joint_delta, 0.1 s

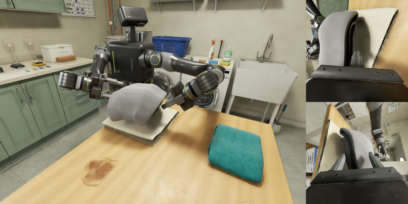R joints 68 -20 54 79 -109 35, 469 218 147, -66 68 -32, -7 37 93, 74. L joints 9 85 90 134 -92 12, 421 439 106, 4 -75 -66, -7 66 -75, 0. Torso joints 588. Camera 962 664 427, -78 -41 -46, -47 88 2

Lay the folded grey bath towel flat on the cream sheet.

R493497504497501496503 L495498501501504495501
